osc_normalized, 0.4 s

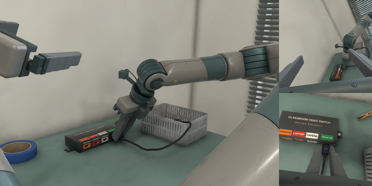R 730 157 28, 52 8 -85, 14 -99 0, 20. L 518 467 350, 62 -78 -7, -75 -56 -36, 128. Camera -22 655 395, 77 -59 -24, -61 -80 2

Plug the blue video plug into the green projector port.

[0.012, -0.003, 0.001, -0.009, 0.024, -0.008, 0.83, 0.001, -0.001, 0.000, 0.000, 0.000, 0.000, -1.00]
